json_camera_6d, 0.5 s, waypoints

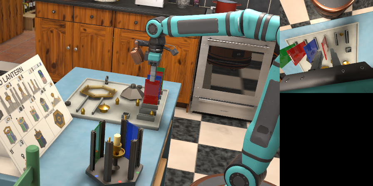R 58 -69 1617, -8 92 39, -17 38 -91, 27. Camera 731, 8 -91 -39
{"arm": {"position": [0.058, -0.069, 1.617], "rotation": [0.983, 0.142, -0.121, -0.166, 0.376, -0.912], "gripper": 0.027}}

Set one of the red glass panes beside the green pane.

{"arm": {"position": [0.054, -0.034, 1.632], "rotation": [0.983, 0.142, -0.120, -0.166, 0.376, -0.911], "gripper": 0.027}}
